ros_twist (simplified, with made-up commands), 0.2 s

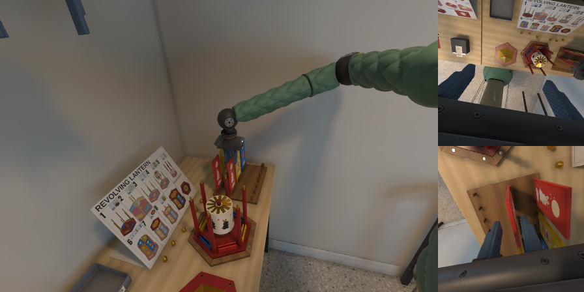R 651 -563 196, 0 0 -100, 100 3 0, 30. L 737 -65 747, 0 0 -100, 0 -100 0, 110. Base. Camera 350 162 710, 39 -79 -48, -92 -39 -9

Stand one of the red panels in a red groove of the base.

right_twist: {linear: {x: 0.000, y: 0.000, z: -0.068}, angular: {x: 0.00, y: 0.00, z: 0.00}}
right_gripper: {position: 0.030}
left_twist: {linear: {x: 0.000, y: 0.000, z: 0.000}, angular: {x: 0.00, y: 0.00, z: 0.00}}
left_gripper: {position: 0.110}
cmd_vel: {linear: {x: 0.000, y: 0.000}, angular: {z: 0.00}}
